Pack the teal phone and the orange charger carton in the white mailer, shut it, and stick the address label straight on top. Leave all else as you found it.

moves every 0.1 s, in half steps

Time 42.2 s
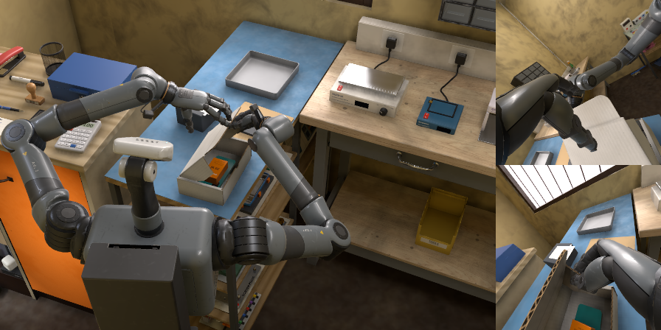C544 R480816621414547520531516594000t518536624i524551624m506551624r487551620e548827512 L465789588541591503409541510096t517513622i529396624m506393625r482393621e346768551

R500504500502500510500 L477510593470508453500e511600524
R499504501503500508500 L485520584473510456500
R499504501503500508500 L497534574476512461500
R499502501502500507500 L512554560480512468500e567602524
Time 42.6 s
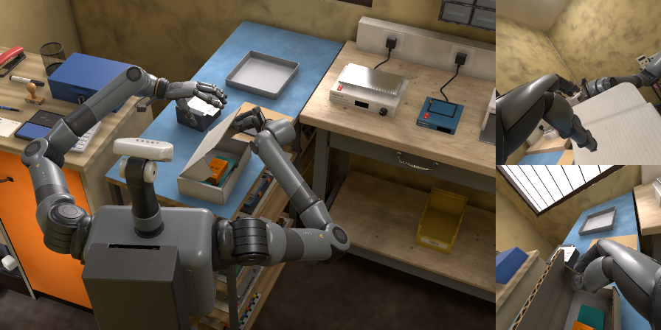C544 R480817621412543521530516594000t518536624i524551624m506551624r487551620e547829511 L463793605566572482427568505096t517513622i529396624m506393625r482393621e352790556

R500502500502500507500 L523568549485514475500e580596517
R499502501503500508500 L523562535489512482500e571562511
R499502501503500508500 L518544522492508488500e550526508
L510524510e526510505
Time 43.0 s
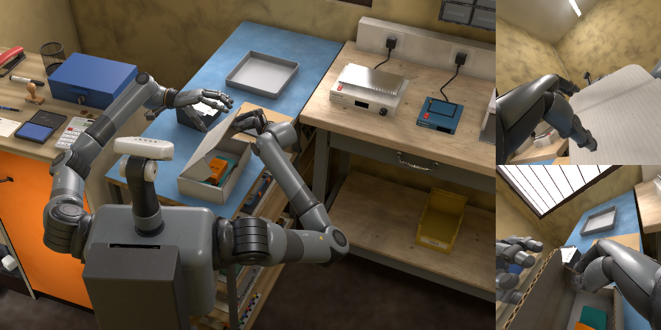C544 R480817622410538522529515594000t518536624i524550624m506551624r487552620e546831509 L468804611573561471437577505096t517513622i529396624m506393625r482393621e367804559

L503510503499500499500
hold
hold
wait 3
Rt502520492m500498499
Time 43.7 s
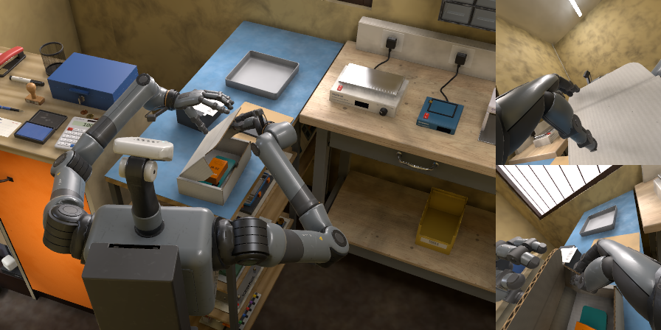C544 R480817622410538522529515594000t518536624i524550624m506552624r487552620e546831509 L468805611573561471437578504096t517513622i529396624m506393625r482393621e368805559

hold
hold
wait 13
R501502501502494510500t501514495i499492497m500499500r500499500 L508502497500498503500
R500502503505488518500t500504499i500498499 L515502495502496504500
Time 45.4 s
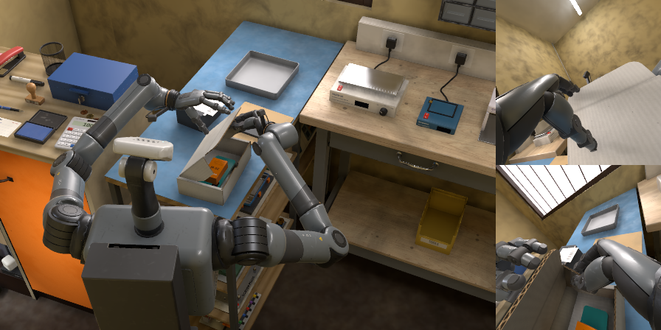C544 R480817622408534519526515595000t517536624i524551624m506552624r487552621e546831509 L469805611573562472436577504096t517513622i529396624m506393625r482393621e368805559

R499494504510478531500t500499500i500501500m500501500r500501500 L514504497502496504500
R495484506513470539500t500499500i500501500m500501500r500501500 L507504498
R495476506513468545500t500499500i500502500m500502500r500503500 L504504498501498501500
R494474503510470545500t500498500i500502500m500502500r500503500 L506506497502500504500
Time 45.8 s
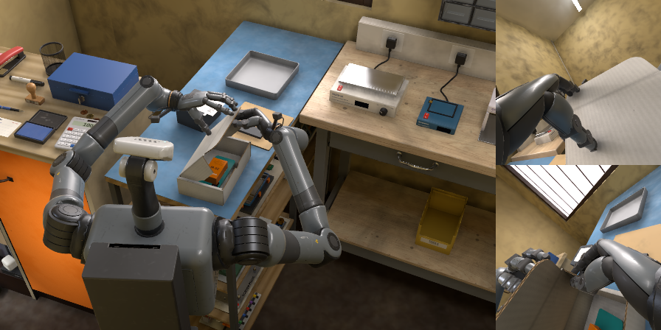C544 R479812622400505501501510599004t517534624i524553625m506555625r487555621e542835511 L471806611572564474435576503096t517513622i529396624m506392625r482393621e368805559

R496484499507480528500t500494500i501510501m500508500r500505500 L510506495503500508500m500501500
R497494497502492510500t500490500i501514500m500515500r499510500 L514504494506500514500
Rt500493500i501511500m500513500r499512499 L512506492506500520500
Rt500495500m500506500r499509500 L512508492508500524500m500502500
